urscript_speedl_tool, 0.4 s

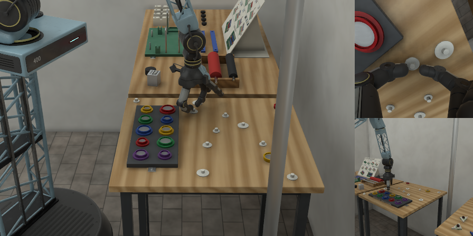R 59 916 1718, 4 100 5, 65 -6 75, 19, tips 0 -22 158, 30 124 157, 0 20 160, -30 125 157. Camera 934, 0 49 87, 100 0 0

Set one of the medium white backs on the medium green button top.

speedl(in_tool([-0.001, 0.000, 0.006, 0.00, 0.00, 0.00]), a=5)
rq_move(224)
set_thumb([0.000, 0.000, 0.000])
set_index([0.000, 0.000, 0.000])
set_middle([0.000, 0.000, 0.000])
set_ring([0.000, 0.000, 0.000])
